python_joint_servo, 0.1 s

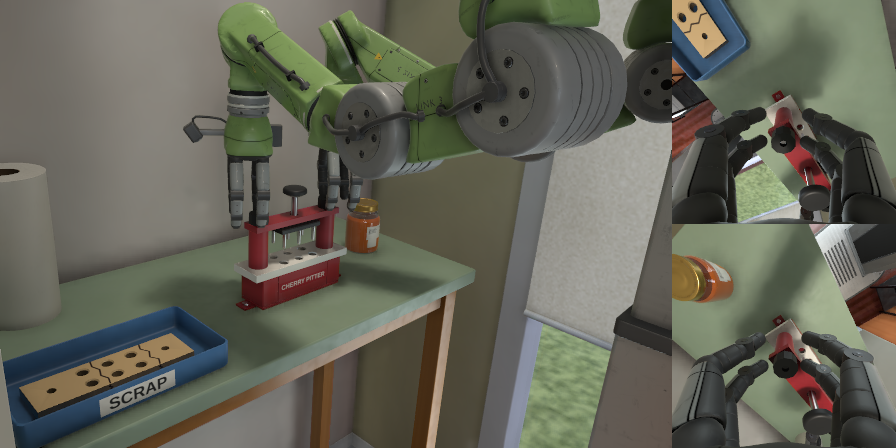R joints -25 -13 65 63 114 154 -7, 452 -26 962, 0 0 -100, -83 56 0, 39, tips 18 -28 147, 18 28 147, -18 28 147, -18 -27 147. L joints -7 -24 81 53 124 142 -81, 473 148 962, 0 0 -100, 84 -54 0, 39, tips 18 27 147, 18 -28 147, -18 -28 147, -18 28 146. Torso joints 770. Base. Camera -201 660 1246, 65 -68 -33, -71 -70 6
right.servo_j([-0.434, -0.228, 1.135, 1.100, 1.997, 2.692, -0.120])
right.gripper.move(0.039)
right.move_thumb(0.018, -0.028, 0.147)
right.move_index(0.018, 0.028, 0.147)
right.move_middle(-0.018, 0.028, 0.147)
right.move_ring(-0.018, -0.027, 0.147)
left.servo_j([-0.128, -0.411, 1.415, 0.922, 2.168, 2.482, -1.419])
left.gripper.move(0.039)
left.move_thumb(0.018, 0.027, 0.147)
left.move_index(0.018, -0.028, 0.147)
left.move_middle(-0.018, -0.028, 0.147)
left.move_ring(-0.018, 0.028, 0.146)
torso.move(0.770)
base.move(0.000, 0.000, 0.000)

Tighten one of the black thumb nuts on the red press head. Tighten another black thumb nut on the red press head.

right.servo_j([-0.420, -0.238, 1.214, 0.996, 2.075, 2.598, -0.535])
right.move_ring(-0.018, -0.028, 0.147)
left.servo_j([-0.123, -0.408, 1.344, 1.025, 2.105, 2.562, -1.016])
left.move_thumb(0.019, 0.027, 0.147)
left.move_ring(-0.018, 0.028, 0.147)
